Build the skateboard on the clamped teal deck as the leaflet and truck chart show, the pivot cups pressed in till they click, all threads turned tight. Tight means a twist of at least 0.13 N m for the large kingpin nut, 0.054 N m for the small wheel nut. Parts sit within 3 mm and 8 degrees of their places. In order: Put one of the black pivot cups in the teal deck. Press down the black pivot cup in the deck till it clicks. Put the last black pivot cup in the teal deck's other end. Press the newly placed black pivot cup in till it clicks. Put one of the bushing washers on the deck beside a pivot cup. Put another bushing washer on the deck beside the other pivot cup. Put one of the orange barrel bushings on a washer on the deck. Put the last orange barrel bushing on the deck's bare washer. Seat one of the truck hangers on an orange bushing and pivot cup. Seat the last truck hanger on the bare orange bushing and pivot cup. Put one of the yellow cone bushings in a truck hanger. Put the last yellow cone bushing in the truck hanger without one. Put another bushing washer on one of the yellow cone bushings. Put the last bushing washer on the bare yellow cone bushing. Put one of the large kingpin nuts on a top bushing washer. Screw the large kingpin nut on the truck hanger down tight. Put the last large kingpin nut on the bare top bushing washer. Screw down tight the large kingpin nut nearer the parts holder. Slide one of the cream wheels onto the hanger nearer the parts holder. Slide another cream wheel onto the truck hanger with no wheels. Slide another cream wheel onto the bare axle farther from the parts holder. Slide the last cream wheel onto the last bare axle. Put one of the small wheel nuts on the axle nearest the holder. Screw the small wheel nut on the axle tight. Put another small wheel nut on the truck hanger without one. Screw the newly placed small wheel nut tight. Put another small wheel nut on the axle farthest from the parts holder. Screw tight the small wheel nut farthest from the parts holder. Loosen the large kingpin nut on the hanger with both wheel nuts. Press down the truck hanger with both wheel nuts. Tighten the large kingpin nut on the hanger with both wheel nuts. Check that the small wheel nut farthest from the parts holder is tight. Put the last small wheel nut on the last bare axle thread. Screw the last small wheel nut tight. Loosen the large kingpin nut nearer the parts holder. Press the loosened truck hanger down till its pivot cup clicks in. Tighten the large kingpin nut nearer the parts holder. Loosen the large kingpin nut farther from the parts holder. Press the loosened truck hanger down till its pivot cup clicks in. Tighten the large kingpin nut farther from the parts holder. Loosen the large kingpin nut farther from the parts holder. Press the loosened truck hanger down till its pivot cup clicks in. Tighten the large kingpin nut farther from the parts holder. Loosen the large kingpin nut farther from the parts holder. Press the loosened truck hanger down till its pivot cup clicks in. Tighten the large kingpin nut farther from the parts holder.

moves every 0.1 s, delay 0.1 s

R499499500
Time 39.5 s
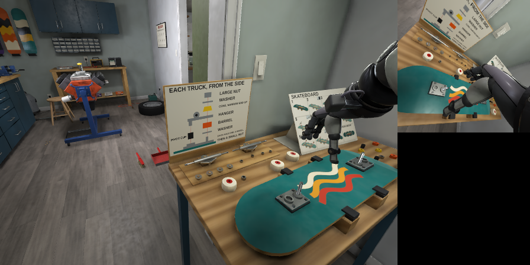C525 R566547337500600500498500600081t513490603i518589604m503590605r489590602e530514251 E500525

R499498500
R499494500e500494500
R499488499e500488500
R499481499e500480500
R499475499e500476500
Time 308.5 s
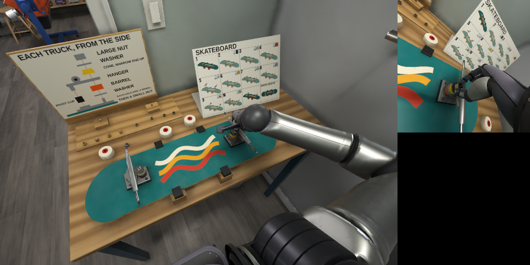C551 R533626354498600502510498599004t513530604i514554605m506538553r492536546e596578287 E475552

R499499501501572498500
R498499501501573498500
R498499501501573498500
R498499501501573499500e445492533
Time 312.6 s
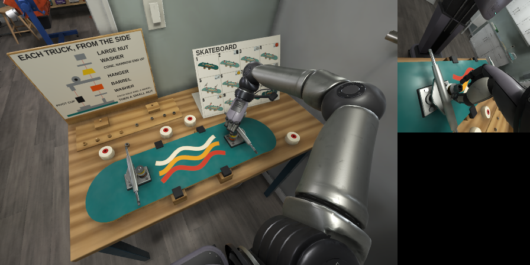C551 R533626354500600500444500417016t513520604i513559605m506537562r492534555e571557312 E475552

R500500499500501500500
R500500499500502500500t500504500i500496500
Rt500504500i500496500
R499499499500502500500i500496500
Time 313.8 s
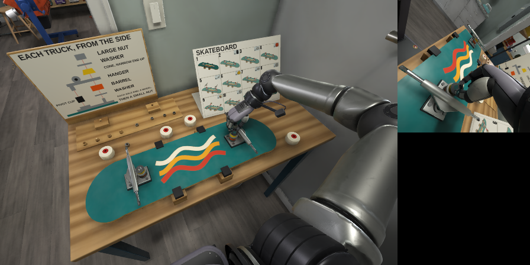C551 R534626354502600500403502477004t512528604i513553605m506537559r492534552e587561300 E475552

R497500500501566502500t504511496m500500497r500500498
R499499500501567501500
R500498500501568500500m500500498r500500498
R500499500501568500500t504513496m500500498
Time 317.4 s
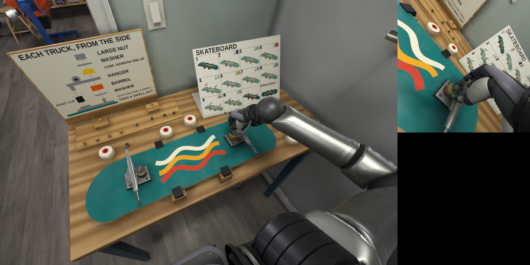C551 R533626354500600498447502585015t513520605i513558605m505536562r492534555e598585283 E475552

R499499500501433501500
R499498500500433501500
R500498500500434501500e475429544
R500497501501434501500
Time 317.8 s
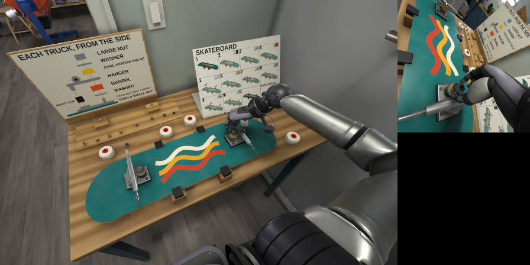C551 R533627354502600498403502524015t513520605i513558605m505536562r492534555e596577288 E475552

R497497501501434502500
R495497500500433502500
R495498500500433502500
R496499499500436501500
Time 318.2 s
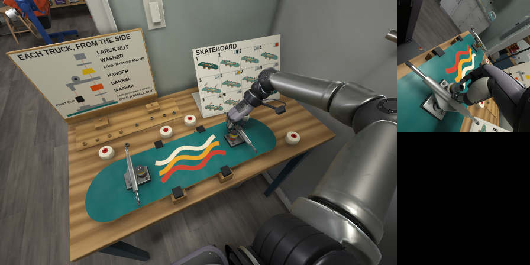C551 R534626354501600500413501451015t513520605i513559605m505536562r492534555e583558303 E475552

R497500499500454501500
hold
R500499498500491500500
hold
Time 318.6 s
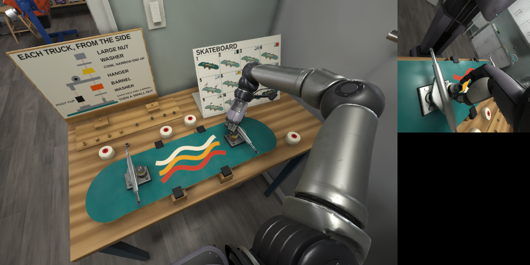C551 R533626354500600500447500415015t513520605i513559605m505536562r492534555e570556312 E475552

hold
hold
R499500499500501500500t500506500i500496500
hold
R499500499500502500500i500496500
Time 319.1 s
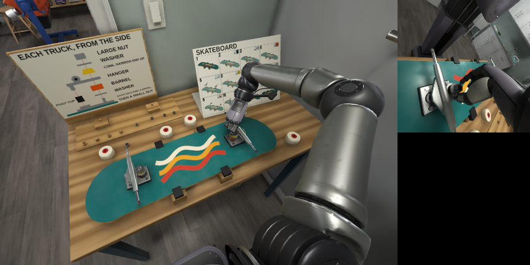C551 R533626354500600500447500415012t513522605i513557605m505536562r492534555e570556313 E475552

R499499499500502500500t500505500i500496500
R499499499500502500500t500500499i500496500
R499499499500505500500i500496500
R499499499500521500500i500495500
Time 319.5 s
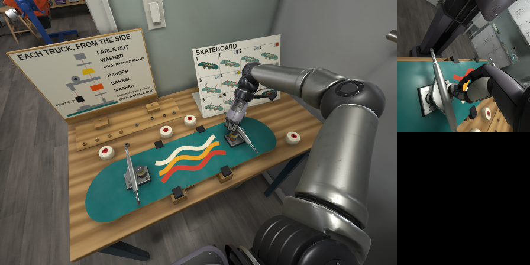C551 R533626354500600500445500416007t513525605i513553605m505536562r492534555e570556312 E475552

R500499499500539500500t500504499i500498499
R501499499500555500500t501511498i501494498m500500499r500500499e543509469
R501499499500563500500t502516496i502489495m500500497r500500497
R501499499500566500500i502486495
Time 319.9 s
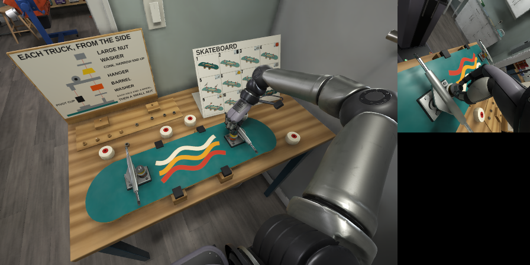C551 R534626354501600500415501447005t512526604i513552605m505536562r492534555e578557307 E475552

R500500498500567500500m500500497
R497500498500565501500t503511497m500500497r500500498e540569451
R496500499501565501500t503509497r500500498
R498499500501566501500i503484495m500500497r500500498
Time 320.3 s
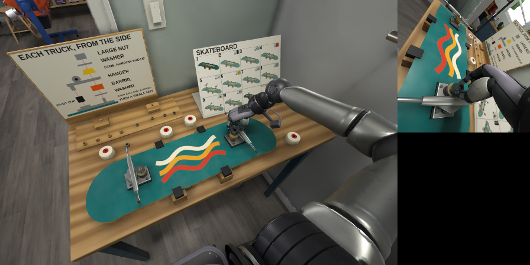C551 R534626354501600499402502520004t511528604i513552605m506536558r492534552e594569292 E475552

R499499500501567500500t504512496r500500498
R500499500501568500500
R500499500501568500500i502486495m500500498r500501498
R500499499501568500500
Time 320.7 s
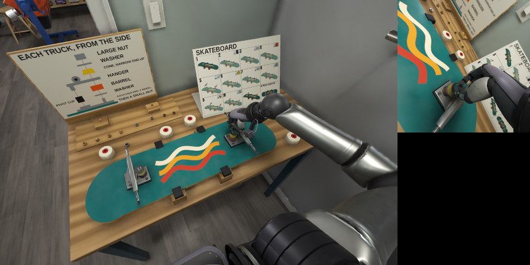C551 R533626354501600498443502582004t511527604i514552605m506536556r492534549e598585282 E475552

R500499499501567500500
R500499499501568499500t504512496m500501498r500501499
R501499499501568499500
R501499499501568498500
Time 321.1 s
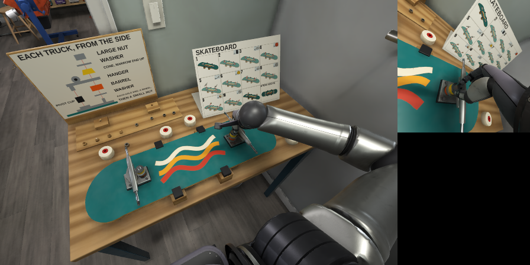C551 R533626354499600498516502599005t512528604i514552605m506537553r492535548e595574290 E475552

R500499499501568498500
R500499499501568498500
R499499499501567498500
R499499499501567499500
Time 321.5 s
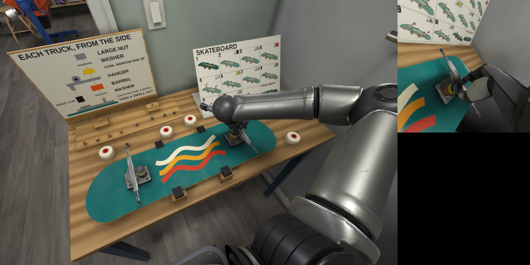C551 R534626354499600499581501559005t514527604i514551605m506537553r492535548e579553306 E475552

R499499499500564499500
R499499499500548500500e475503515
R499499499
R499499499500510500500
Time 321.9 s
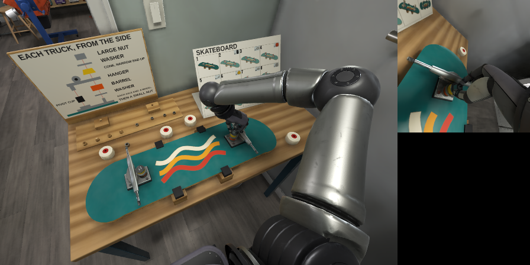C551 R534626354500600500600500496005t514526604i514551605m506537553r492535548e565550314 E475552

hold
hold
hold
R499499499500498500500t501508498i501493498
R499499499500494500500t500501500i500499500
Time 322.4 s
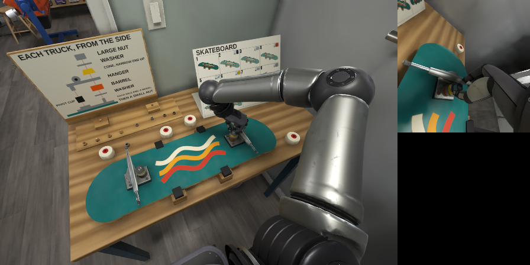C551 R533626354500600500600500492005t514526604i514551605m506537553r492535548e563551315 E475552

R500499499500476500500t500499500i500501500
R500499499501456500500t500497500i500502500e524498486
R500499499501441500500t500496500i500503500
R500499499500435500500t500495500i500505500m500500502r500499502
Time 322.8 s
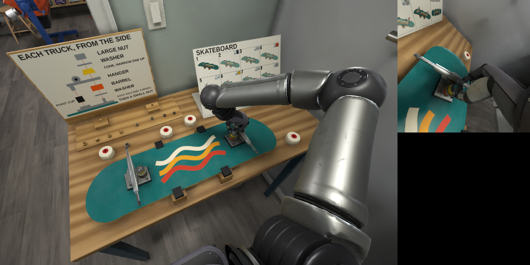C551 R534626354499600500597501522009t514524604i513553605m506537553r492535548e567550313 E475552

R499499499500433500500t499496500m500500505r500499504e550518468
R498499499500433500500i499503500m500499507r500499505
R498499499501433500500t499500500m500499506r500499505
R497499499501434500500m500500505r500499504
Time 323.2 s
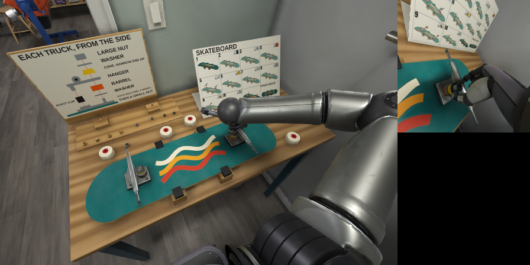C551 R534626354499600499555501584015t513520604i513558606m506537558r492534552e582554303 E475552

R497500499501434500500m500500502e541586447
R497500499501433500500m500500502
R500500500501433499500
R501499500502432500500
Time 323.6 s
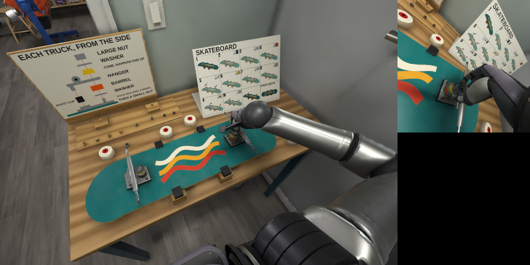C551 R533626354500600498482502598014t513520604i513558606m506536561r492533555e596578287 E475552

R500499501502432500500
R499499501501432501500
R499499501501432501500
R499499500501432501500
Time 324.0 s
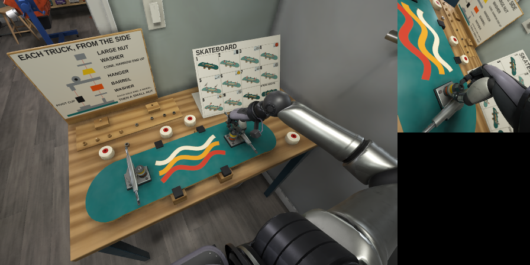C551 R533627354501600498418502557014t513520604i513558606m506536562r492533555e598583284 E475552

R500498500501432501500
R500497500501433501500
R497497501500433501500
R495497500500432502500
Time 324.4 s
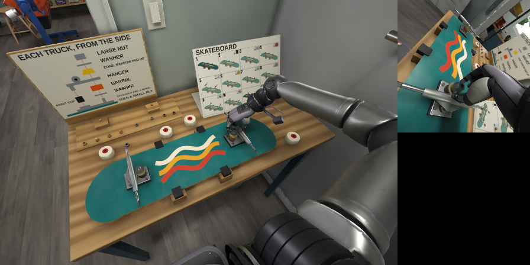C551 R534627354502600500401502484014t513520604i513558606m506536562r492533555e590565296 E475552

R495498499500431502500
R496499498500434502500
R498499498499451501500
hold
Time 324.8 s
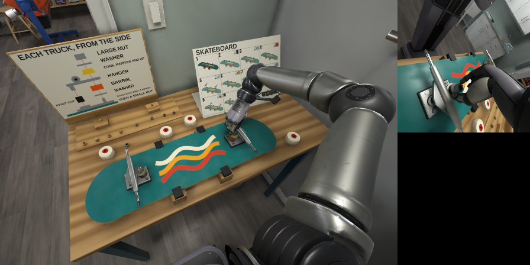C551 R533626354500600501440501420015t513520604i513558606m506536562r492533555e574557310 E475552

R499499499500490500500
hold
hold
hold
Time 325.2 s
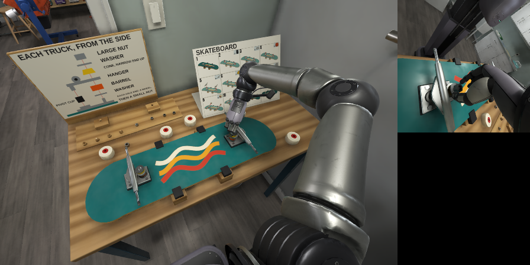C551 R533626354500600500453500412015t513520604i513558606m506536562r492533555e568556313 E475552

Rt500505500i500494500
R500499500500501500500
R500499499500502500500t500505500i501494500
R500499499500503500500t500504500i501493500
Rt500499500i501494500
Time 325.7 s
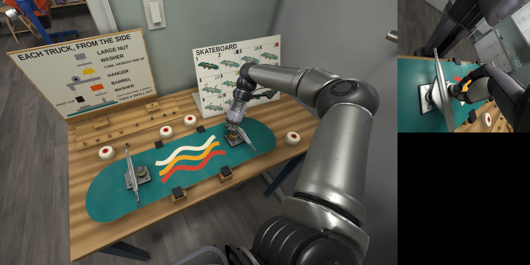C551 R533626354500600500452500412008t513524605i513553606m506536562r492533555e569556313 E475552

R500499499500505500500t500501499i500497499
R500500499500521499500t501507498i501493497m500500499
R501500500500540499500t502514496i502489495m500500497r500500498
R501499500500556500500t502515496i503486495
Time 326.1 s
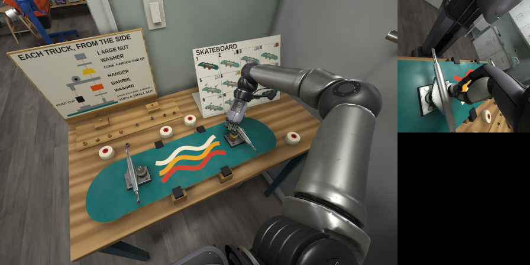C551 R533626354500600500446500416007t512524604i513551606m506536562r492533555e570556313 E475552

R501499499501564500500i502486495m500500497r500500497
R502499499500567500500t502512496i502485494m500500497
R501499498500568500500i501484494r500500498e551541450
R498500498500565501500t503510497m500500497r500500498
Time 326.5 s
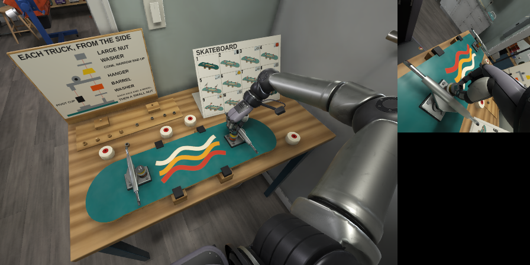C551 R534626354502600500405502468004t511528604i513553606m506536558r492533552e585558302 E475552

R497500499501563502500e531575455
R497499500501563502500m500500497r500500498
R500499500501565501500
R500499500501568500500
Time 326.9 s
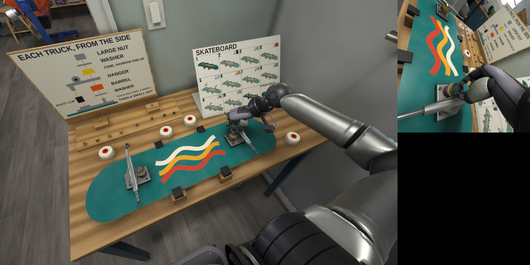C551 R533627354501600499408501540004t511527604i513552605m506537555r492533550e596579287 E475552

R501499500501569500500t504511497m500501499r500501498
R501499499501569500500
R500499499501569500500
R500499499501569499500
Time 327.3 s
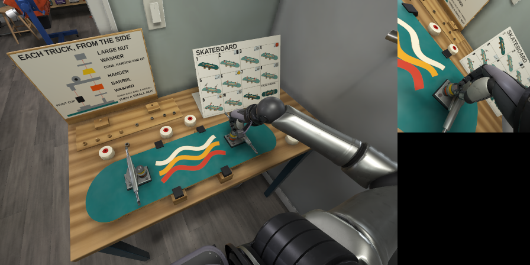C551 R534627354500600498462502592005t513527604i513552605m506537553r492534548e598583283 E475552

R500499499502569499500m500500499r500501499e466425551
R501499499502569499500
R501499499501569499500
R500499499501569499500
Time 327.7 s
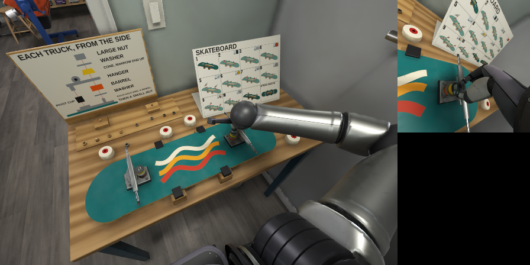C551 R533626354499600499538502592005t514527604i513551605m506537553r492535547e589562297 E475552

R499499499500568499500t500513496r499501500
R499499499500568499500
R499499498500567499500e458497525
R499499498500552499500
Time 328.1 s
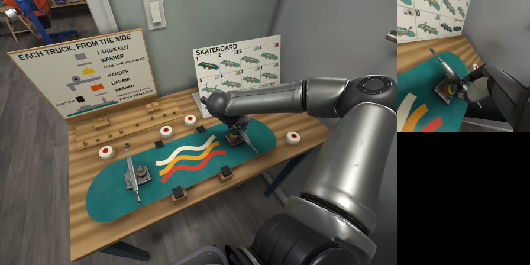C551 R534626354499600499593501538006t514526605i513550605m506537552r491536547e571551310 E475552

R499499498500531499500
R499499499
hold
hold
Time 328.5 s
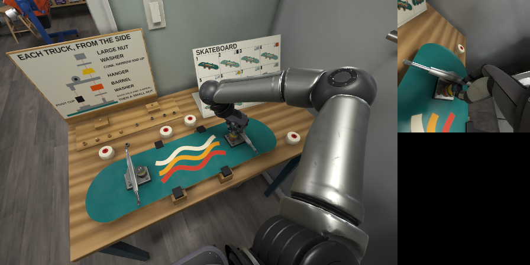C551 R534626354500600500600500493006t513526604i513550605m506537552r491536547e564551314 E475552

hold
R499499499501499500500t501509497i502491497
R499499499501494500500t500502499i500498499
R499498499500476500500t500499500i500501500
R499498499500457500500t500497500i499502500e523499487
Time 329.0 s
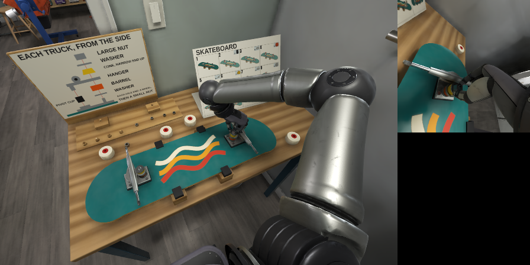C551 R534626354500600500600500494006t513526604i513551605m506537552r491536547e564551314 E475552

R500498499500442500500t500496500i500503500
R500499499500436500500t500495500i500506500m500500501r500500501
R499499499500434500500i500506500m500499504r500499504e550517468
R498499499500433500500i500504500m500500505
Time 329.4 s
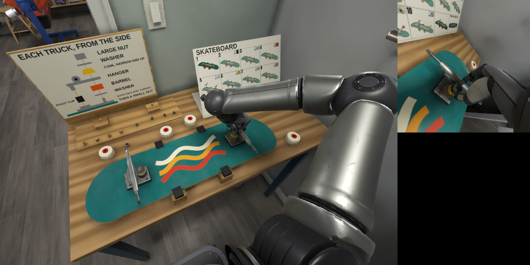C551 R534626354499600499588501548012t513521604i513555605m506537552r491536547e573551309 E475552

R498499499501433500500t499500500m499500505r500499504
R498499499501433500500m499500505r501499504
R497500499501433500500m499500505r501499504e541584447
R497500499501432500500m500500502
